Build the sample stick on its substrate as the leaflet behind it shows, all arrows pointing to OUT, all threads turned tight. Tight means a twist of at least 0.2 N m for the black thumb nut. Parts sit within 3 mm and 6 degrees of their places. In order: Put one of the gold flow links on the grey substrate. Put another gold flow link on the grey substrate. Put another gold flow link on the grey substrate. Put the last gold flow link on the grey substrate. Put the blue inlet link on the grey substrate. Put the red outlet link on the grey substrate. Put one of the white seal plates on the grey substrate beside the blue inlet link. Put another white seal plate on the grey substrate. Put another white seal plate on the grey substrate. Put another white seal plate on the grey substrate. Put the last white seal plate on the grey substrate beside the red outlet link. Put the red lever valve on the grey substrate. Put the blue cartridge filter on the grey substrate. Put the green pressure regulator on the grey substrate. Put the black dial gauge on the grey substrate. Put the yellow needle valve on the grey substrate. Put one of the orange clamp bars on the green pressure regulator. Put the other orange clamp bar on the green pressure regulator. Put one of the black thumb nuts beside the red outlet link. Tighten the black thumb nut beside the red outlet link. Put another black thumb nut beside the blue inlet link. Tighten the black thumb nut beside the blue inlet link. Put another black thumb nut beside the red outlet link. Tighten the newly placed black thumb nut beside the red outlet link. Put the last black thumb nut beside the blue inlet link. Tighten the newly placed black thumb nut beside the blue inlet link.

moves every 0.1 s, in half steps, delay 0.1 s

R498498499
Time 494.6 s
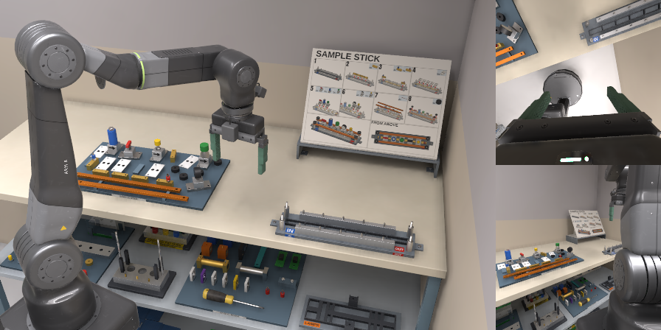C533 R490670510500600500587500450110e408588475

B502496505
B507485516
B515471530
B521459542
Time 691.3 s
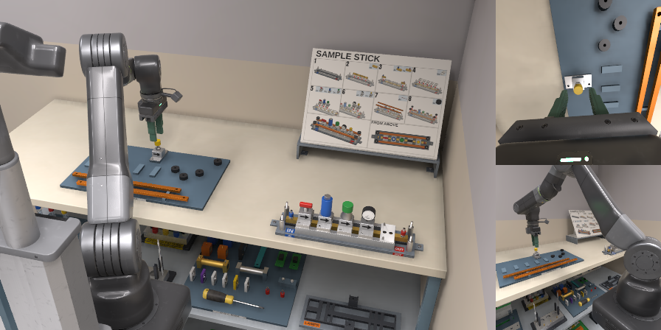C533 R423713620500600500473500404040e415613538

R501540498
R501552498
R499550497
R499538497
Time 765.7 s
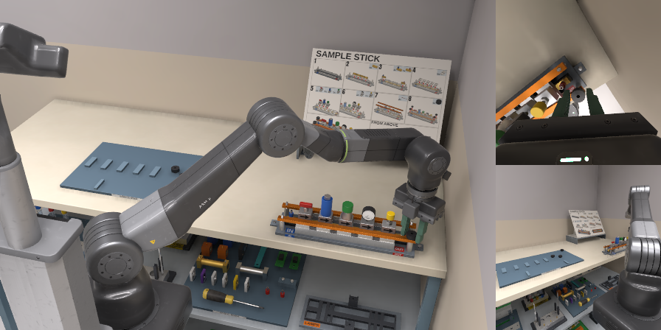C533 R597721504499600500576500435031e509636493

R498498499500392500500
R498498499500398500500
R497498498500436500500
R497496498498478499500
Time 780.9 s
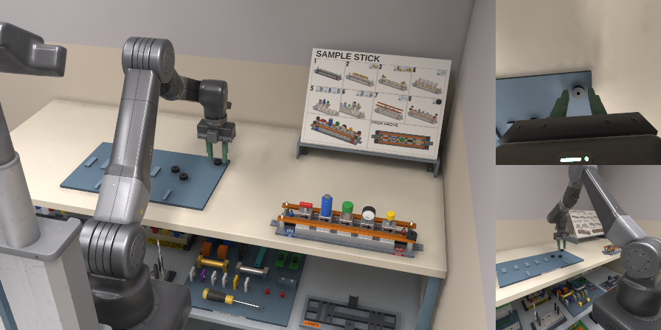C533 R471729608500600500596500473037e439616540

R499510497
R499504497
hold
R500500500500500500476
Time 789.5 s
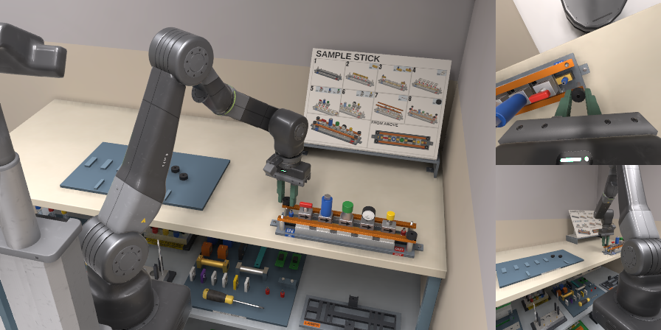C533 R522721541500600500415500552034e462601505

R497500498
R497498498
R498498499502492501500
R498498499500454500500
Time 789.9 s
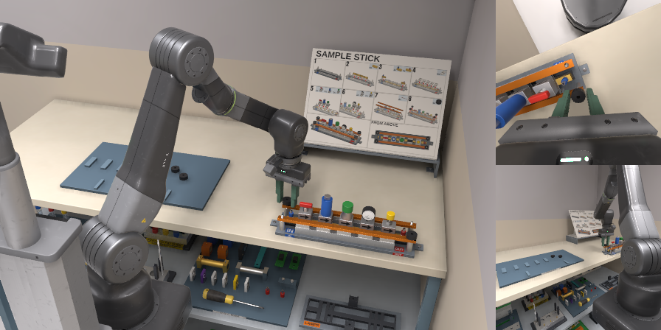C533 R522721541500600500414500551031e462601505

R497498498500414500500
R497498498500394500500
R498498499500392500500
R498498499500392500500
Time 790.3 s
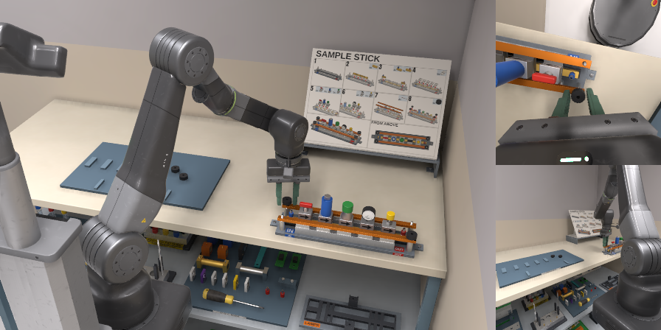C533 R522721541500600500402500479031e462601505

R498498499500390500500
R498498499500390500500
R498498499500390500500
R498498499500392500500
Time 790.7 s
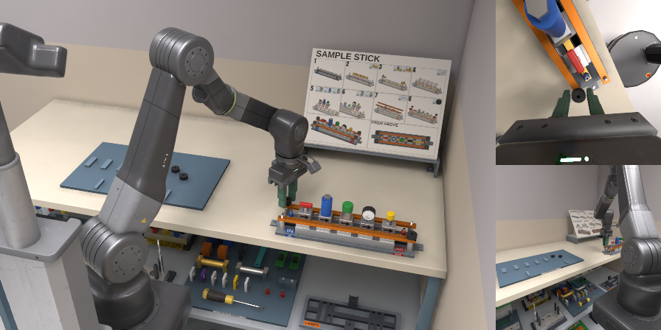C533 R522721541500600500442500419031e462601505

R497498498500392500500
R497498498500390500500
R498498499500390500500
R498498499500392500500
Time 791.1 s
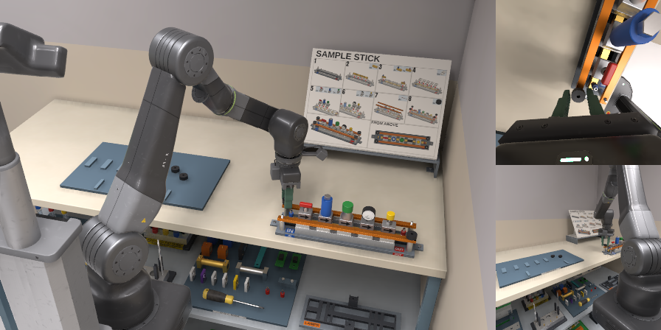C533 R522721541500600500521500402031e462601505

R498500499500392500500
R498498499500390500500
R498498499500390500500
R497498498500392500500
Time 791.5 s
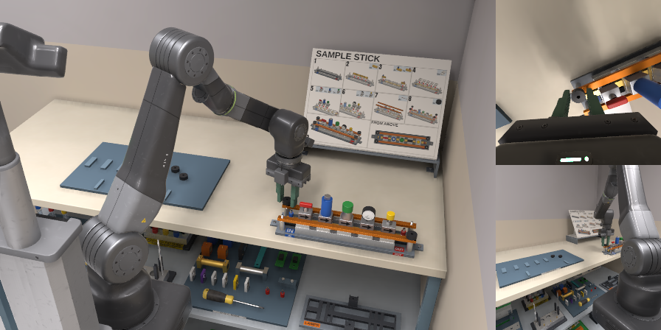C533 R522721541500600500587500450031e462601505

R497498498500392500500
R498498499500390500500
R498498499500390500500
R498498499500392500500
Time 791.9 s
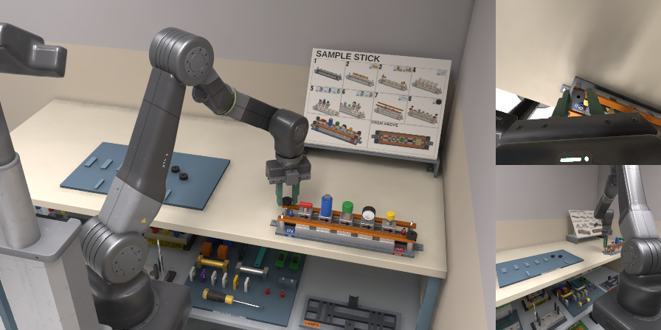C533 R522721541500600500595500531031e462601505

R498498499501392498500
R498498499501390498500
R497498498500390500500
R497498498500390500500
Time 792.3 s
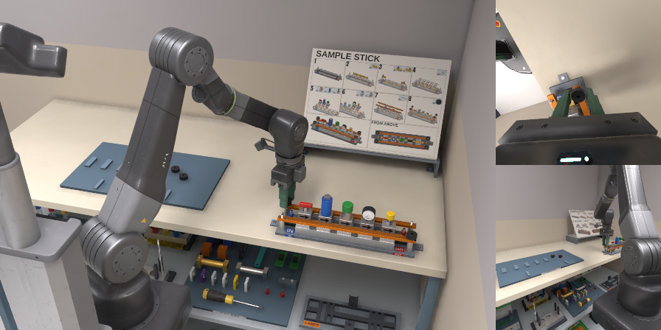C533 R522721541500600500531500595031e462601505

R498498499500392500500
R498498499500402500500
R498500499500418500500
R498500499500450500500
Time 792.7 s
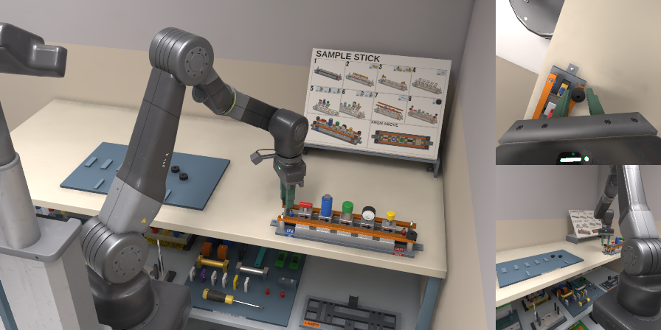C533 R522721541500600500459500591031e462601505

R498498499
hold
R498498499501500498482
hold
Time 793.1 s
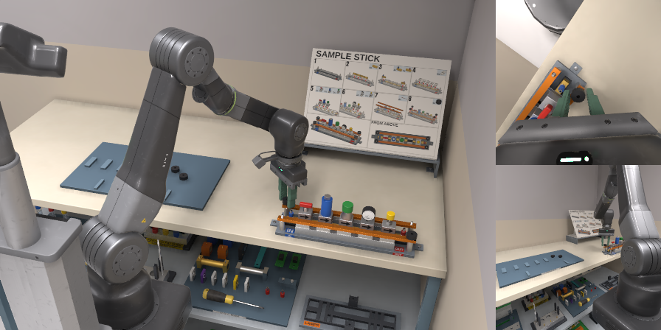C533 R522721541500600500452500588031e462601505

R497498498
hold
hold
hold
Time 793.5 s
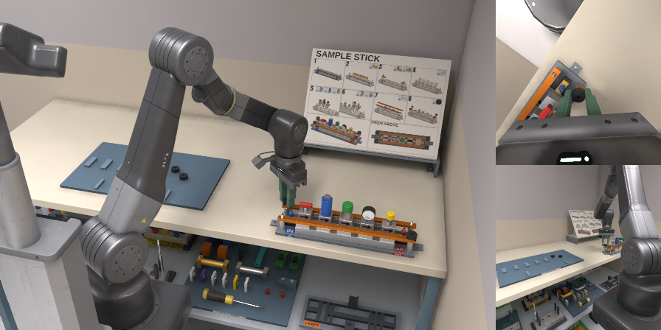C533 R522721541500600500452500588024e462601505

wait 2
R498498499500548500500
R498498499500594500500
R498498499500608500500
R498498499500608500500
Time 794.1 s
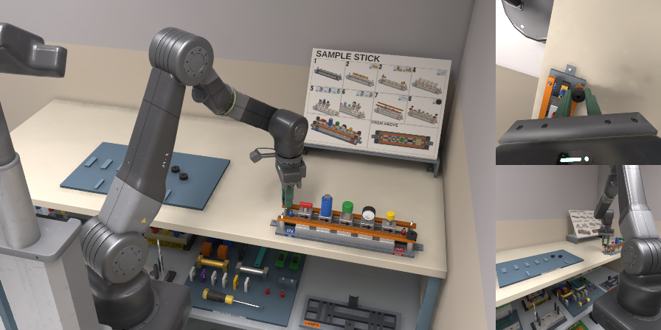C533 R522721541500600500506500600024e462601505

R498498499500608500500
R498498499500610500500
R498498499500610500500
R497498501500608500500
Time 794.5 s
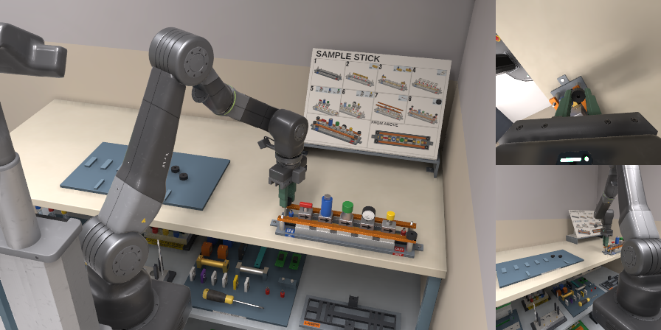C533 R522721541500600500571500570024e462601505

R497498501500608500500
R497498501502610501500
R498498499502610501500
R498498499500610500500
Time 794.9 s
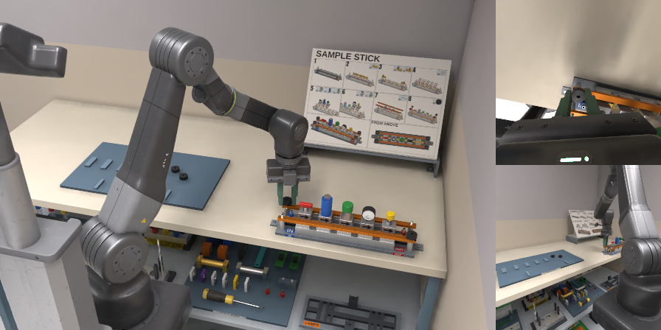C533 R522721541500600500600500495024e462601505

R498498499500610500500
R498498499500608500500
R498498499500608500500
R498498499500610500500
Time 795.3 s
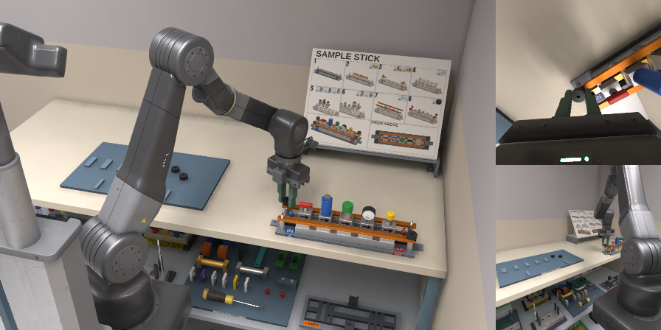C533 R522721541500600500555500416024e462601505

R498498499500610500500
R498498499500610500500
R498498499500610500500
R498498499500608500500
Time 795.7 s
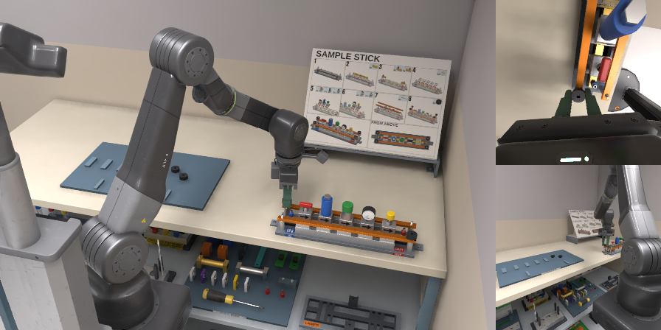C533 R522721541500600500474500403024e462601505

R498498499500608500500
R498498499500610500500
R498498499500610500500
R498498499500608500500
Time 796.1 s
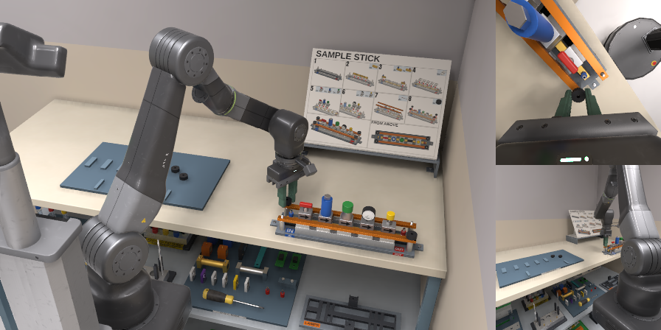C533 R522721541500600500416500445024e462601505

R498498499500608500500
R498498499500608500500
R498498499500600500500
R498498499500584500510
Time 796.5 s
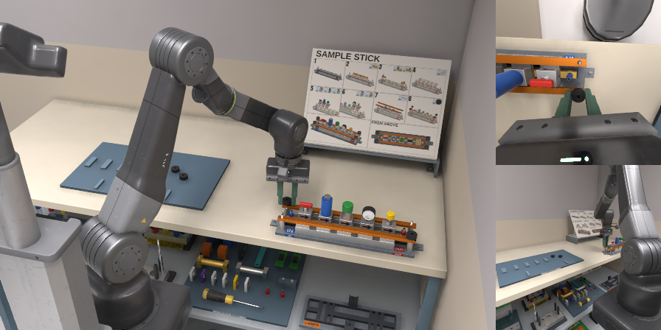C533 R522721541500600500405500532024e462601505

R498498499500550500507
hold
R498498499500502500500
hold
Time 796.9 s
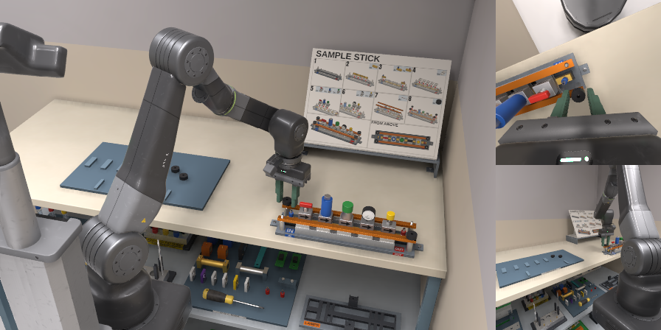C533 R522721541500600500415500552034e462601505

hold
hold
hold
hold
hold
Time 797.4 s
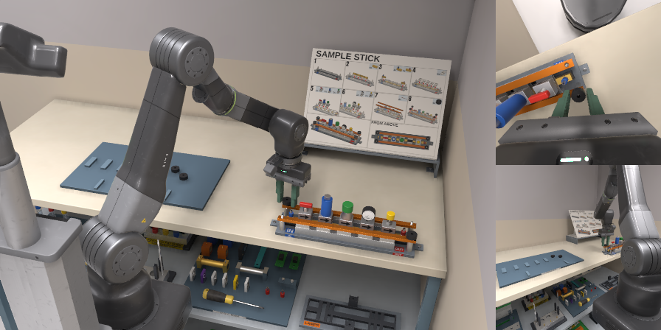C533 R522721541500600500415500552031e462601505

hold
R497498498500454500500
R497498498500408500500
R498498499500392500500
R498498499500390500500
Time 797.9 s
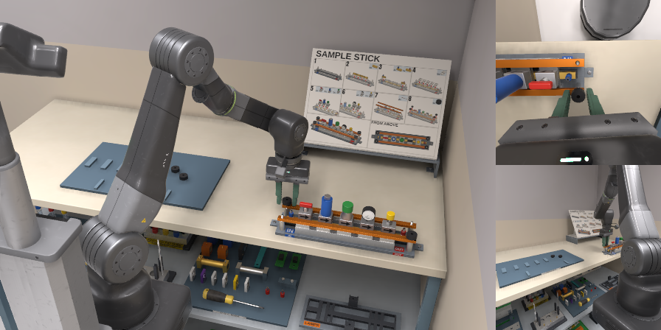C533 R522721541500600500401500510031e462601505

R498498499500390500500
R498498499500392500500
R498498499500392500500
R497500498500390500500
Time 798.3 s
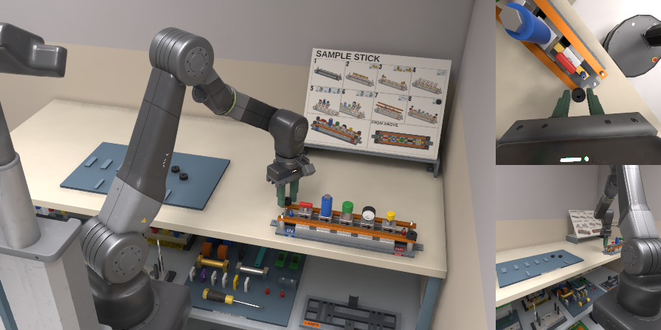C533 R522721541500600500433500426031e462601505

R497500498500390500500
R498498499500392500500
R498498499500392500500
R498498499500390500500
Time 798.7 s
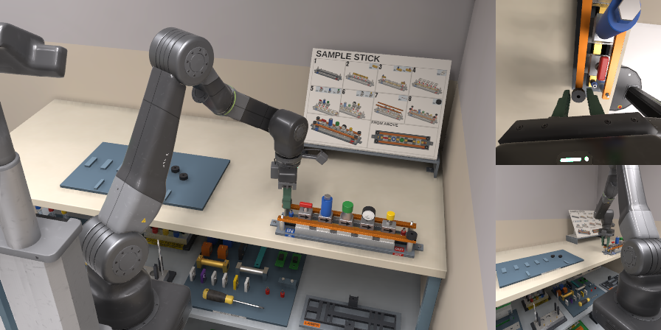C533 R522721541500600500510500401031e462601505

R498498499500390500500
R498498499500392500500
R497498498500392500500
R497498498500390500500
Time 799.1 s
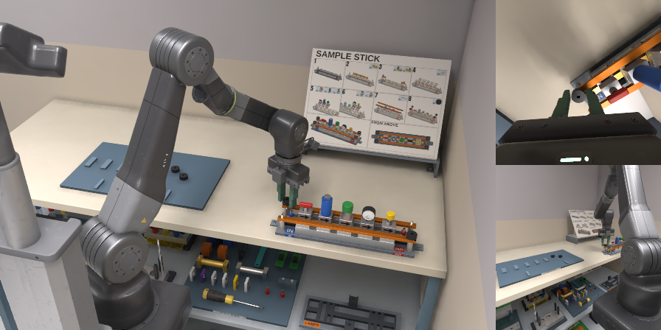C533 R522721541500600500574500433031e462601505

R498498499500390500500
R498498499500392500500
R498498499500392500500
R498498499500390500500
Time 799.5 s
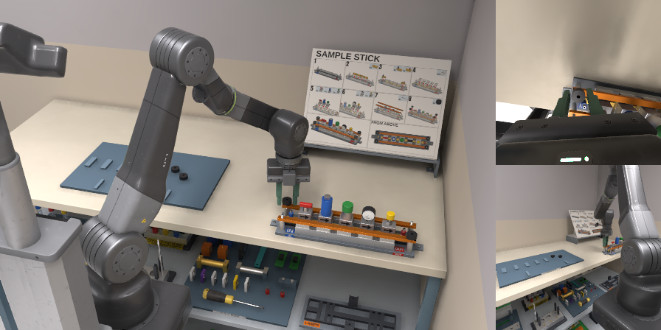C533 R522721541500600500598500520031e462601505

R498500499500390500500
R498500499501392498500
R498498499501392498500
R497496498500394500500
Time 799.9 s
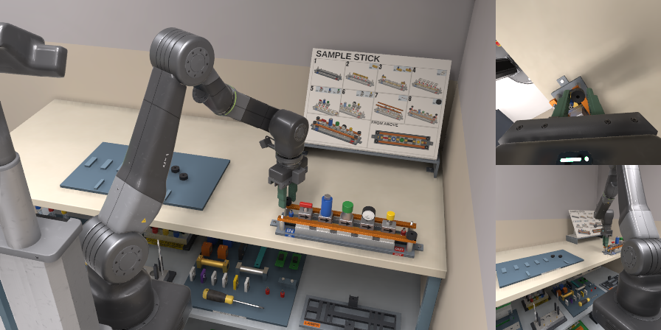C533 R522721541500600500551500586031e462601505

R497498498500412500500
R498498499500436500500
R498498499500466500500
hold
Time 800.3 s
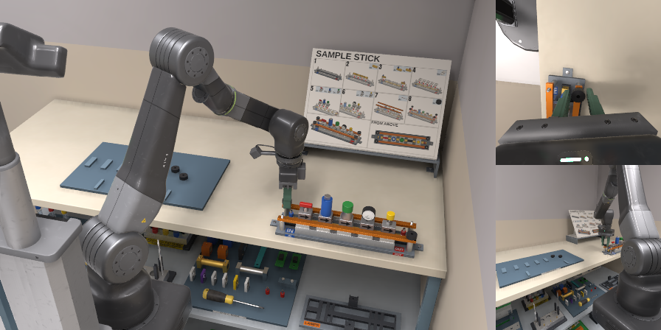C533 R522721541500600500503500600031e462601505

hold
R498498499500500500482
hold
hold
hold
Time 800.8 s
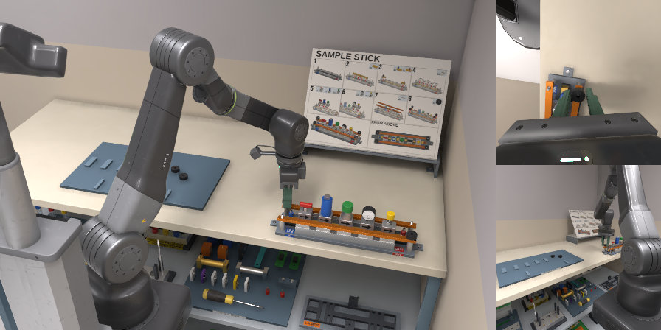C533 R522721541500600500502500600024e462601505

hold
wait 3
R498500499501546498500
R498500499501594498500
R498500499501608498500
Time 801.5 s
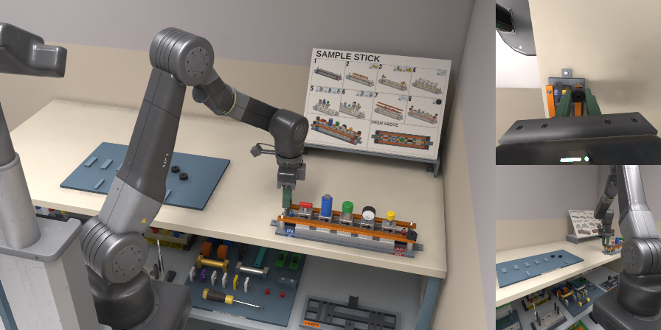C533 R522721541500600500537500593024e462601505

R498500499500608500500
R498500499500610500500
R498500499500610500500
R498500499500608500500
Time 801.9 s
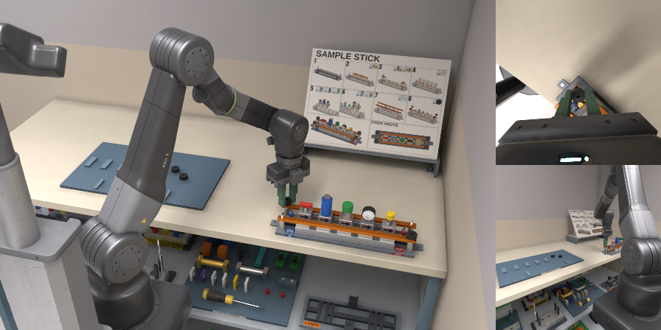C533 R522721541500600500589500545024e462601505

R498500499500608500500
R498500499500610500500
R498500499500610500500
R498500499500610500500
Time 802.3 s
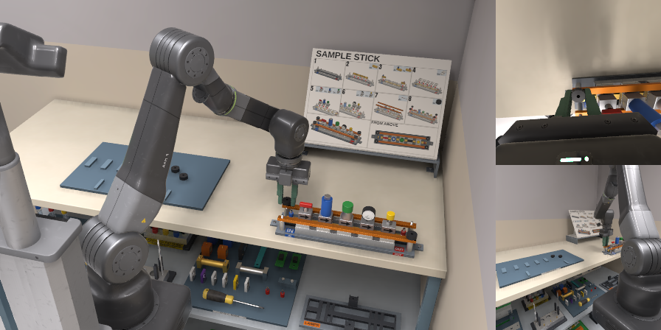C533 R522721541500600500589500454024e462601505

R498500499500610500500
R498500499498608499500
R498500499498608499500
R498500499500610500500
